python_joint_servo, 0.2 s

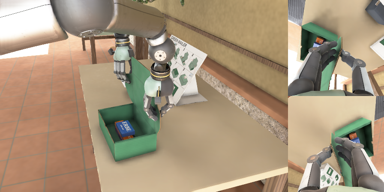R joints 109 26 -121 81 -61 23 -9, 633 -155 198, 5 15 -99, -92 40 2, 1, tips 0 -12 146, 23 6 146, 0 7 147, -23 11 147. L joints 108 26 -119 81 -63 23 -11, 631 152 198, 4 -16 -99, 93 38 -3, 3, tips 0 14 146, 23 -6 147, 0 -6 147, -23 -9 148. Torso joints 751. Base. Camera 318 -783 631, 34 81 -47, 92 -38 1
right.servo_j([1.905, 0.450, -2.104, 1.409, -1.072, 0.401, -0.161])
right.gripper.move(0.001)
right.move_thumb(0.000, -0.012, 0.146)
right.move_index(0.023, 0.006, 0.146)
right.move_middle(0.000, 0.007, 0.147)
right.move_ring(-0.023, 0.011, 0.147)
left.servo_j([1.888, 0.459, -2.072, 1.407, -1.093, 0.396, -0.191])
left.gripper.move(0.003)
left.move_thumb(0.000, 0.014, 0.146)
left.move_index(0.023, -0.006, 0.147)
left.move_middle(0.000, -0.006, 0.147)
left.move_ring(-0.023, -0.009, 0.148)
torso.move(0.751)
base.move(0.000, 0.000, 0.000)

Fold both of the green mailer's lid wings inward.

right.servo_j([1.887, 0.481, -2.040, 1.483, -1.107, 0.305, 0.109])
right.gripper.move(0.000)
right.move_thumb(0.000, 0.001, 0.140)
right.move_index(0.023, 0.000, 0.144)
right.move_middle(0.000, 0.004, 0.145)
right.move_ring(-0.023, 0.003, 0.144)
left.servo_j([1.876, 0.487, -2.016, 1.486, -1.124, 0.303, 0.084])
left.gripper.move(0.001)
left.move_thumb(0.000, -0.004, 0.138)
left.move_index(0.023, 0.003, 0.143)
left.move_middle(0.000, -0.001, 0.143)
left.move_ring(-0.023, 0.002, 0.143)
